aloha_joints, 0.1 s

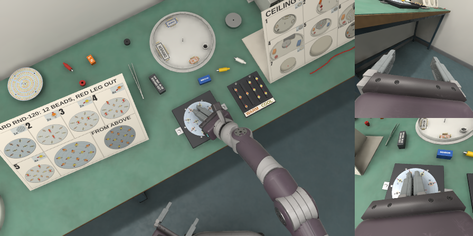R joints -26 34 37 59 94 13 75, 620 144 832, 58 53 -61, 68 -73 0, 7. L joints 70 45 48 124 -91 -70 143, 289 205 738, 82 -51 -26, -53 -85 2, 94. Torso joints 543. Base. Camera 238 216 2218, 25 0 -97, -2 -100 0
[1.230, 0.782, 0.836, 2.157, -1.582, -1.229, 2.497, 1.00, -0.458, 0.592, 0.640, 1.037, 1.649, 0.225, 1.308, 0.08, 0.543, 0.000, 0.000, 0.000]

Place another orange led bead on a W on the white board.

[1.229, 0.782, 0.835, 2.157, -1.582, -1.229, 2.498, 1.00, -0.458, 0.593, 0.641, 1.036, 1.649, 0.225, 1.308, 0.24, 0.543, 0.000, 0.000, 0.000]
